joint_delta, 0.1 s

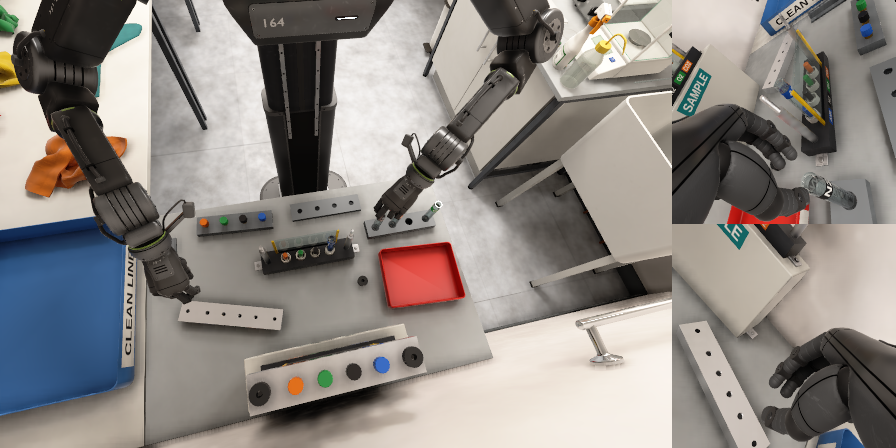R joints -9 50 -13 113 33 -52 19, 432 -307 192, 0 0 -100, 98 17 0, 16, tips 13 25 104, 20 54 105, 5 54 105, -8 34 56, -18 33 50. L joints 5 56 -50 120 44 -40 -9, 325 149 157, 0 0 -100, -51 86 0, 25, tips 13 -20 105, 20 -58 106, 5 -59 105, -9 -34 56, -18 -33 50. Torso joints 928. Base. Camera 591 -86 829, -34 14 -93, 20 98 8

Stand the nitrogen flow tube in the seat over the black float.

R500500500500500500500501t500500500i500500500m500500500r500500500l501500499 L491477489456482524487495t500499500i500501500m500501500r500499500l501500500 B500500500
